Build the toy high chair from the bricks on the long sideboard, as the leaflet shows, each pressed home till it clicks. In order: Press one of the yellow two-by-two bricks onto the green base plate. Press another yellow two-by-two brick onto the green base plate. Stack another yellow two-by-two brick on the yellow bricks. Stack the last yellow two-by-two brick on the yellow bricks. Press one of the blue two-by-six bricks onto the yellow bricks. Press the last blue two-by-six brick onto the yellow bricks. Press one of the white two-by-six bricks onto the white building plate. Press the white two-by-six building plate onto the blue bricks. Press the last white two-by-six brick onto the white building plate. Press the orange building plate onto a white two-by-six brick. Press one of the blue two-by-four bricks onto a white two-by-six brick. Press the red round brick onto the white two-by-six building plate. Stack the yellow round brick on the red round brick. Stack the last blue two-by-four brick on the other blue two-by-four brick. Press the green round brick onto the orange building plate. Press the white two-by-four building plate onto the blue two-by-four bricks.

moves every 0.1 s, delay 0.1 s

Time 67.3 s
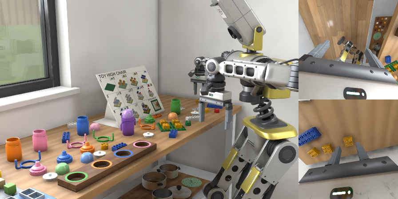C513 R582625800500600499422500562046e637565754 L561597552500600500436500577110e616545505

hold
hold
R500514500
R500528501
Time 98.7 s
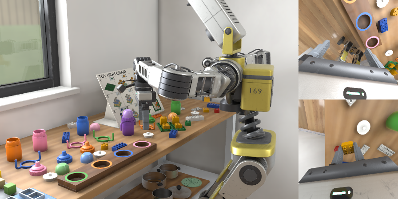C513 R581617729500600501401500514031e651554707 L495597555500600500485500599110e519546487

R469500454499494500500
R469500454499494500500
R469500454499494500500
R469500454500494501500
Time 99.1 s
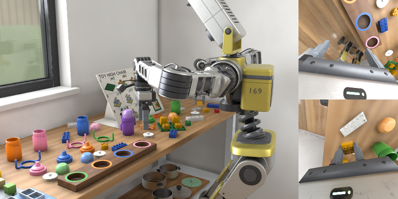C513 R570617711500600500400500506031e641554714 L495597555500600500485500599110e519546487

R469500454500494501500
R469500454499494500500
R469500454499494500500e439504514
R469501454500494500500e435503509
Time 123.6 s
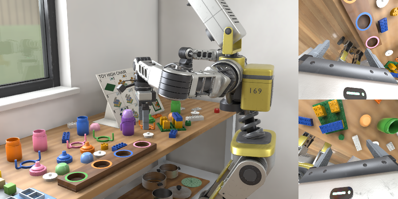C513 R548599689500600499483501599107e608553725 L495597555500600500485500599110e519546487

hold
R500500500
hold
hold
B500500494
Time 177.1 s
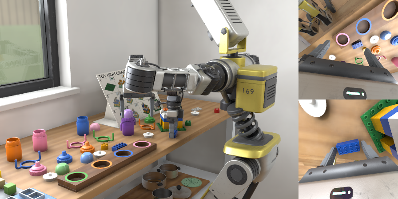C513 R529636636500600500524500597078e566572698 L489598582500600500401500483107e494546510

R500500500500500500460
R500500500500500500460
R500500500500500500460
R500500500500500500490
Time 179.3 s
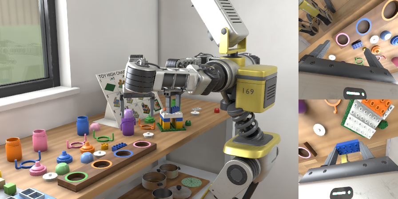C513 R529609647500600500567500574063e571559705 L489598582500600500401500483107e494546510

R500498514500519500500
R500499514500519500500
R500499514500518500500
R500499514501518500500
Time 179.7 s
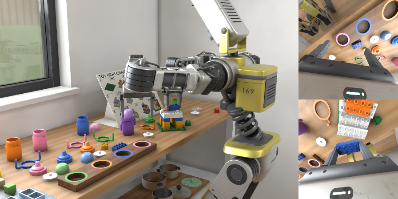C513 R529608653500600500585501552063e575558708 L489598582500600500401500483107e494546510

R500500514501519500500
R500502514500519500500
R500504513500516500500
R500506510500513500500
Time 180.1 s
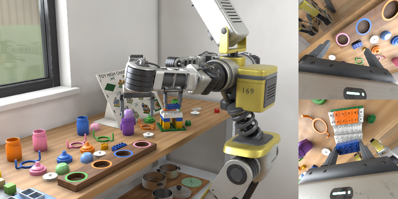C513 R529608659500600500596500527063e579558710 L489598582500600500401500483107e494546510

R500511506500508500500
R500514502
R500510500
hold
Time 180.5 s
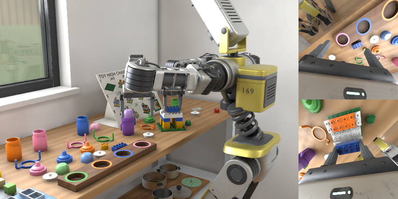C513 R529613661500600500599500517063e581560711 L489598582500600500401500483107e494546510

hold
R500500500
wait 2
R500501500
R500502500
R500502500
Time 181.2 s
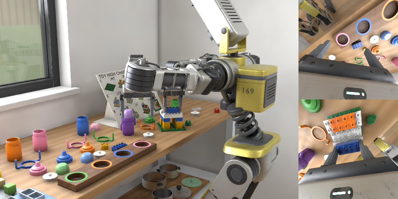C513 R529614661500600500599500517063e581561711 L489598582500600500401500483107e494546510

R500503500
R500505500
R500507500
R500510500
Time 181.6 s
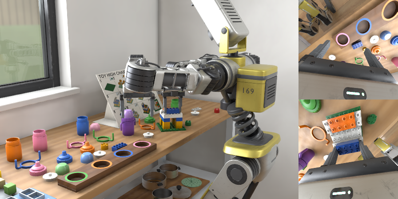C513 R529615661499600500598500517063e581561711 L489598582500600500401500483107e494545510

R500513500
R500513500499501499500
hold
hold
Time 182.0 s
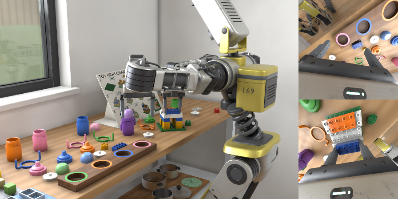C513 R529615661500600500598500517063e581562711 L489598582500600500401500483107e494545510

R500505500
R500499500500501500512
R500498500
hold
hold
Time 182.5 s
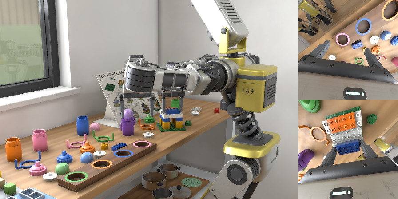C513 R529615661500600500599500517075e581562711 L489598582500600500401500483107e494546510

R500498500
R500488500
R502477502
R509478509500501500500
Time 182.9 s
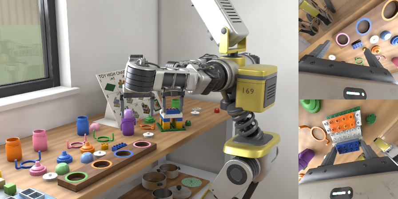C513 R529613661500600500599500516075e581560711 L489598582500600500401500483107e494546510

R517485519500502500495
R527494530500504500500
R534500538500505500496
R537505541500506499500
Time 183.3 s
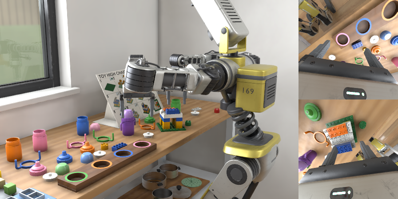C513 R536606669499600500599500513070e591557716 L489598582500600500401500483107e494546510

R537508541500506499497
R537510541500505500500
R536510541500505500496
R536510541500506499500
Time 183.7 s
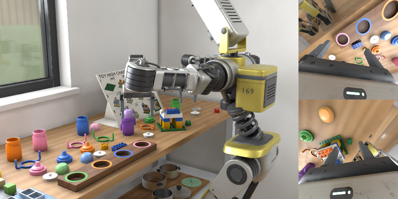C513 R552609687500600500600500505064e616559721 L489598582500600500401500483107e494546510

R537509541500506499497
R537509541500505500500
R537509541500505500497
R536510541500506500500
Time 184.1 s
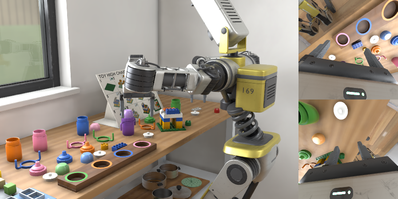C513 R568613705500600499600500496057e640558717 L489598582500600500401500483107e494546510

R536510541501506500496
R536510541501506500500
R536511541500505500497
R535513539500505500500
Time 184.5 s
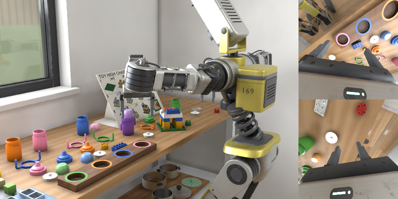C513 R584617723500600500599500488050e655556710 L489598582500600500401500483107e494546510

R532514536501505499500
R524513526501504499500
R515512516
R507508508500501500500
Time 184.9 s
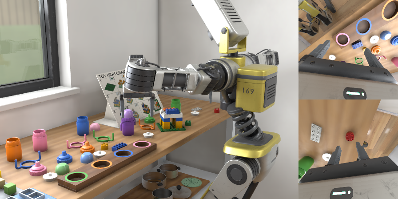C513 R598623737500600500598500481047e662554706 L489598582500600500401500483107e494546510

hold
hold
hold
hold
R500513500
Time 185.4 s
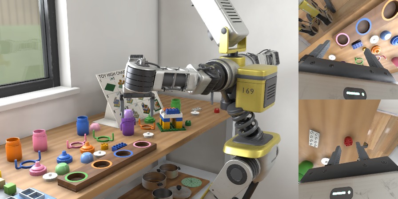C513 R600625740500600500598500480047e662554706 L489598582500600500401500483107e494546510

R501526499
R501528499
R500521500
R500511500
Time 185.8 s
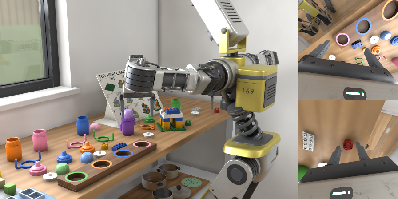C513 R600633739500600500598500480047e660555707 L489598582500600500401500483107e494546510

hold
hold
R500500500500500500460
R500500500500500500460
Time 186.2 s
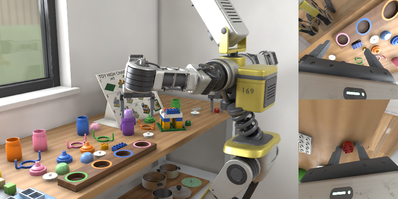C513 R600636739500600500598500480047e660556708 L489598582500600500401500483107e494546510

R500500500500500500460
R500500500500500500490
R500500500500500500490
R500500500500500500490
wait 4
R500486500
R499471499
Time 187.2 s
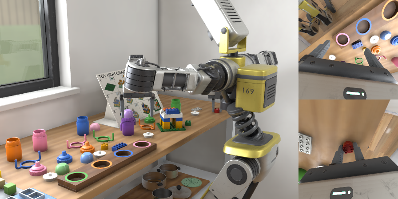C513 R600636739500600500598500480031e660556708 L489598582500600500401500483107e494546510

R493463493500499500500
R485463486500498500500
R475468477500496500500
R468476469500495500500
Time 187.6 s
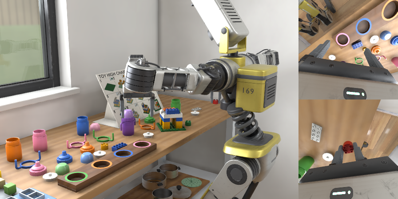C513 R596620735500600500598500482031e661554706 L489598582500600500401500483107e494546510

R464483465500494500500
R462488463499494500500
R462491463499495500500
R462493463500495500500
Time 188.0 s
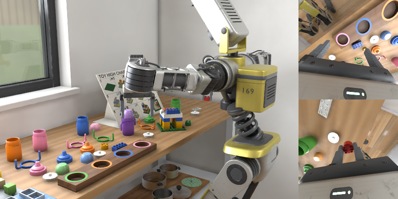C513 R580613720500600500600500491031e653557712 L489598582500600500401500483107e494546510

R461493463500494500500e460506516
R461493463499494500500e455505514
R462493463499494500500e452505511
R462494463500494500500e450505508
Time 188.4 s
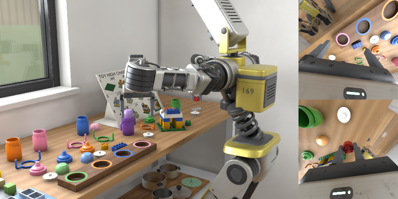C513 R563610704500600500600500499031e636560718 L489598582500600500401500483107e494546510

R462494463500494500500e446502504
R461494463500495501500e446501500
R461494463500495501500e447503496
R462494463500494500500e445502491
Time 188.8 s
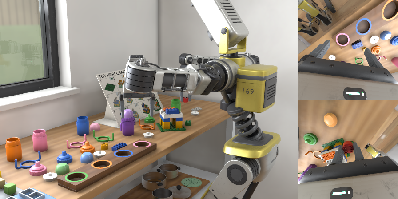C513 R546607688500600500600500508031e612561721 L489598582500600500401500483107e494546510

R463496464499494500500e448500487
R465500466499495500500
R474507475500496501500
R484513484
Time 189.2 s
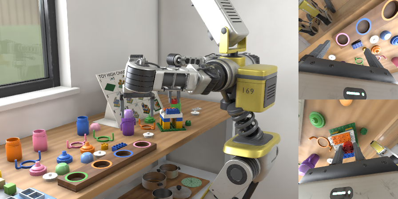C513 R530606673501600500599499516031e590562715 L489598582500600500401500483107e493545510

R493516493500499501500
R498515498
R500510501
hold
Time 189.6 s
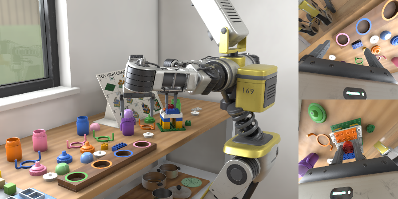C513 R527613670500600500599500517031e585565713 L489598582500600500401500483107e494546510

R500500500
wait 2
R500500498
R500501497
R500502497
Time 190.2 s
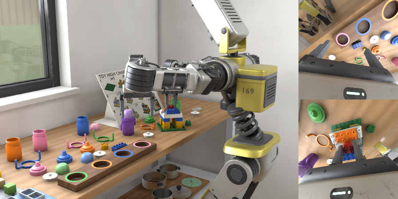C513 R527613670500600500599500517031e585565713 L489598582500600500401500483107e494546510

R500504499
R500507500
R500509500
R500507500
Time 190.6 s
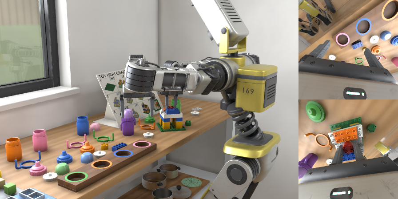C513 R527615669500600500599500517031e585566713 L489598582500600500401500483107e494546510

R500504500
R500503500
R500503500
R500504500
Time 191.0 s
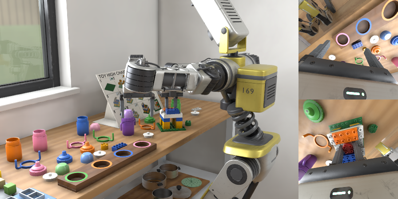C513 R527617669500600500599500517031e585567712 L489598582500600500401500483107e494546510

R500505500
R500506500
R500508500
hold
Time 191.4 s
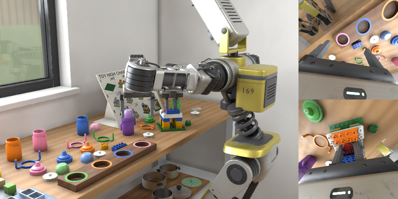C513 R527618669499600500599500517031e585568712 L489598582500600500401500483107e494545510

hold
R500507500
R500509500
hold
hold
R500511500
R500513500
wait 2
R500515500
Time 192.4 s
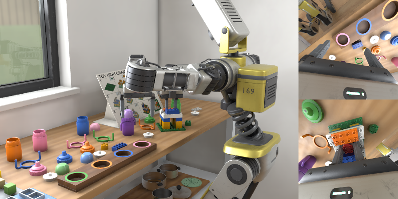C513 R527618669500600500599500517031e585568712 L489598582500600500401500483107e494545510

R500516500
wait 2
R500508500
R501502500499500500512
R500500500
R500500500500500500500
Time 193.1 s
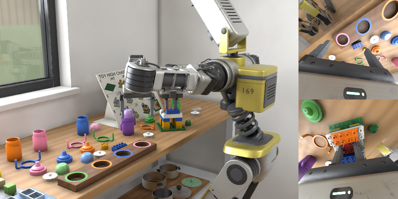C513 R528618669500600500599500517042e585568712 L489598582500600500401500483107e494546510

R500500500
R500498500
R500489500
R500481500500500500483
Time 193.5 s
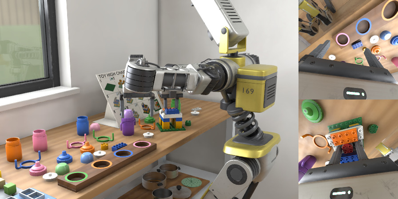C513 R528618669500600500599500517043e585568712 L489598582500600500401500483107e494546510

R500484500
R500492500
hold
hold
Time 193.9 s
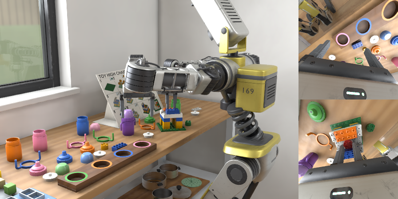C513 R528612669500600500599500517026e585565713 L489598582500600500401500483107e494546510

R500501500500500500481
hold
hold
hold
R500500500500500500495
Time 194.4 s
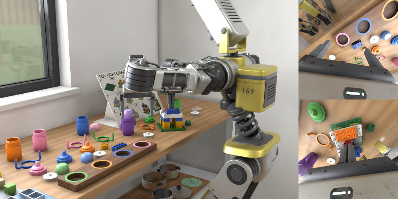C513 R527612669500600500599500517003e585565713 L489598582500600500401500483107e494546510

R500503500
R500506500
R500508501
R500507501
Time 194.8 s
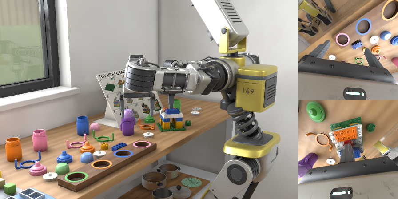C513 R528613669500600500599500517000e585566713 L489598582500600500401500483107e494546510

R500508500
R500509500
hold
hold
R500504500 L493504503499495500495
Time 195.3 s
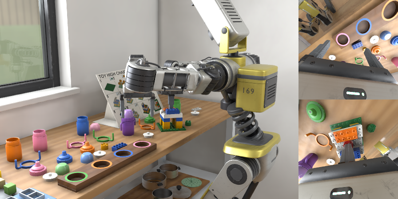C513 R527614669500600500599500517000e585566713 L489598582500600500401500483107e494545510

R500497500 L485509505500490500486
R500488501 L480512507500486500500
R503478502 L478514507500484500491
R513477508 L476515508500483500500
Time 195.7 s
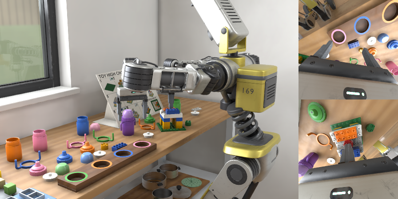C513 R528610669500600500599500517000e584565713 L482602584500600500405500467084e492545512

R524480515 L475516508500482500491
R534484522 L475515509500482500500
R541489525 L476516508500482500491
R544492527 L476516508500482501500
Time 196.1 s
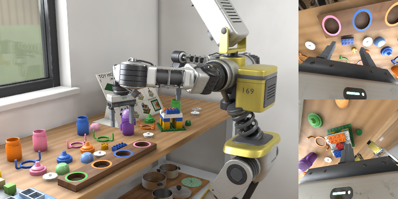C513 R539602677499600500599501517000e594561717 L471609588501600500418500443066e488545518

R545494528 L476516508500482501491e492497515
R544495528 L475517508500482500500
R544496527 L475517508501483500492
R543496526 L476519508501483501500
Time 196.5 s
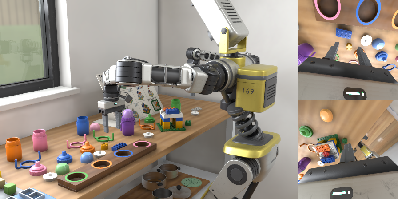C513 R559599689499600500599501517000e619559721 L461616592501600499436500423049e484544525

R539496524 L478518507500484501497
R530497519 L484516506500488501500
R520498513 L490514504500493500500
R510499506 L495508501500497500500
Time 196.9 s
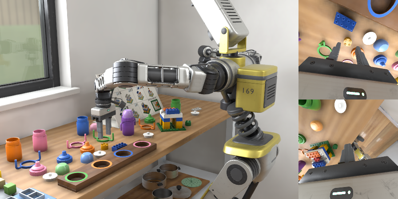C513 R574598698499600500599501517000e641557717 L453623595500600500453500412046e481546532

R503500502
L500500500
hold
L500503500
L501515500
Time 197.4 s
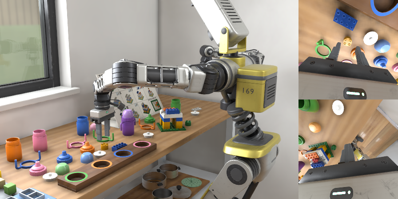C513 R575598699500600500599500517000e644556716 L452625595500600500455500411046e481547533

L502526501
L502527501
L501522500
L500512499
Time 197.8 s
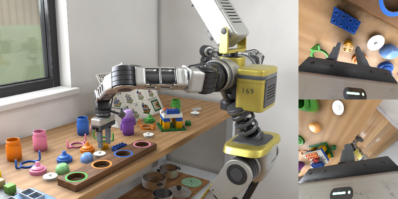C513 R575598699500600500599500517000e644556716 L452635595500600500454500411046e480550535

hold
hold
L500500500500500500460
L500500500500500500460
L500500500500500500460
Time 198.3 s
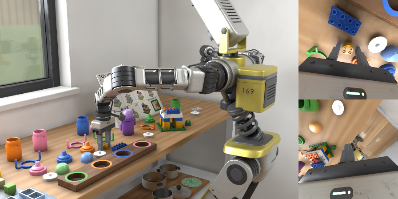C513 R575598699500600500599500517000e644556716 L452637595500600500454500411046e479551535

L501500500500500500490
L500500500500500500490
L500500500500500500490
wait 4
L500485500e501490499
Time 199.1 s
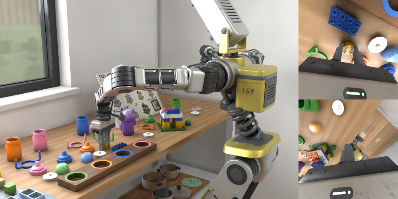C513 R575598699500600500599500517000e644556716 L452637595500600500454500411030e479551535

L501470502e503487494
L507462508500502500500e503487495
L516463516500506500500e501486502
L525468526500509500500e499485510
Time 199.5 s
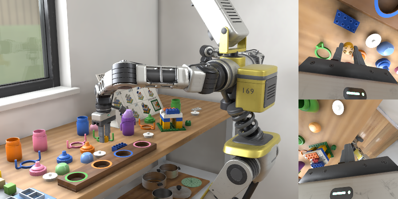C513 R575598699500600500599500517000e644556716 L454626596500600500453500411030e480547534

L533476533500512500500e496488520
L537484537500513500500e495489526
L538489538500514500500e495490532
L538491539500514499500e496491535
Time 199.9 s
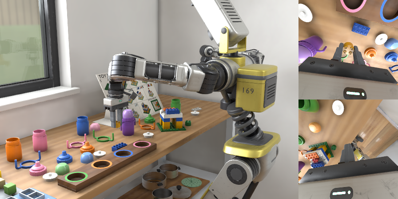C513 R575598699500600500599500517000e644556716 L467615609500600500439500420030e479541541

L538493539500513499500
L539493539500513500500
L539494539501514500500
L539494539501514500500
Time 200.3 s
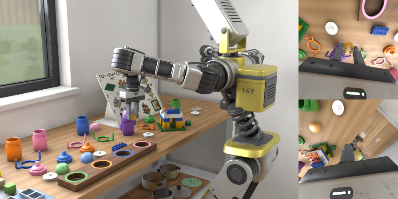C513 R575598699500600500599500517000e644556716 L484612626500600499424499435030e478537557

L538494539500514499500e508493545
L538493540500514499500e511494545
L538493540501514500500
L539494538500513500500
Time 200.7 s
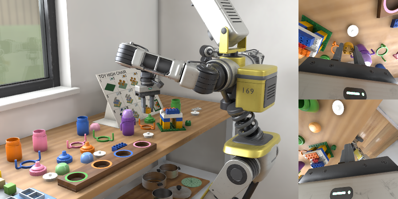C513 R575598699500600500599500517000e644556716 L501609643500600500412500452031e481535577

L538494538500513500500
L538496539501514500500
L537498538501513500500
L530504530500510500500
